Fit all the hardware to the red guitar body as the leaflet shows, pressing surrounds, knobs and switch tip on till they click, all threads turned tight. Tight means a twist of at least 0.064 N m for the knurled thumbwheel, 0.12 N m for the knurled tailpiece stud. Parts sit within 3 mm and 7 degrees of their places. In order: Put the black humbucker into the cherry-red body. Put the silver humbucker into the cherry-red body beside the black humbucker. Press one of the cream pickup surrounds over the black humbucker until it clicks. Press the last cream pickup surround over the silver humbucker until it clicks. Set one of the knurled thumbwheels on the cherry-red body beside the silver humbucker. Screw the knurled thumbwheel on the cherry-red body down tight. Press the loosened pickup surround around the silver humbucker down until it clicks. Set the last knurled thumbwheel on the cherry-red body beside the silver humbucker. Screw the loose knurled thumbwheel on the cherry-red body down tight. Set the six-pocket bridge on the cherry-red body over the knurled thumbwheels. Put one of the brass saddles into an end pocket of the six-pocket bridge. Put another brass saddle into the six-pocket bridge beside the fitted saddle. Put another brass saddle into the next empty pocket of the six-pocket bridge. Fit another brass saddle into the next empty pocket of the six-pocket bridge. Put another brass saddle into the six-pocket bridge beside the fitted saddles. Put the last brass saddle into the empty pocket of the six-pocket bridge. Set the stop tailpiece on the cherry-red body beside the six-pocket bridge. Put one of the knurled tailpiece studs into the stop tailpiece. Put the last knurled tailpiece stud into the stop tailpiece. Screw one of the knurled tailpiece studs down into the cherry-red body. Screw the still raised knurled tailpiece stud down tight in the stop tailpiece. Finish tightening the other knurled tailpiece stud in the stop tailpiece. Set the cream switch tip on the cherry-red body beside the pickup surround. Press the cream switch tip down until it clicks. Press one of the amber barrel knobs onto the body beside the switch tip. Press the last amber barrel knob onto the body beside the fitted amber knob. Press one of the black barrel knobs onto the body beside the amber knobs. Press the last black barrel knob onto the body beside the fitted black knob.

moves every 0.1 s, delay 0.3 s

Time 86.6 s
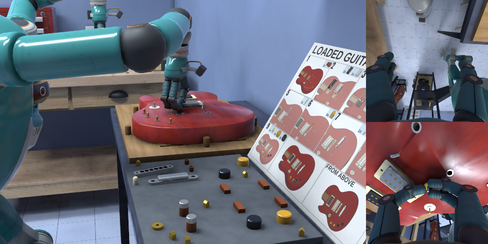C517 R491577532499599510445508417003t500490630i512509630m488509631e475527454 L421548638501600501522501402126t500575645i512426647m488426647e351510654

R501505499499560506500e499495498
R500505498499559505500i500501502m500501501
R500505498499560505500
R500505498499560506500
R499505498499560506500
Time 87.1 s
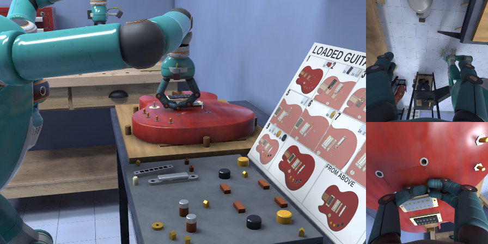C517 R491577531498599511401497511003t500490629i512509630m488510631e475525454 L422548638501600501522501402126t500575645i512426647m488426647e351509654

R499505499499560506500t500498502m500501500
R499504499499556506500
R499499500499535504500
R500495500499509501500
R501495500500478498500i500501500m500499500
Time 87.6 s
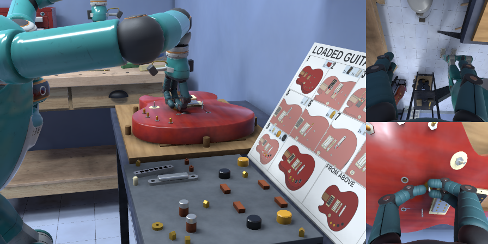C517 R491577531499599511466490593003t500490629i512509631m488510631e475523453 L422548638501600501522501402126t500575645i512426647m488426647e351509654

R501497501501454496500t500500499i500500499e500500500
R501500501501444495500t500501499
R501500501501441495500
R501500501501441495500
R501500502501441495500
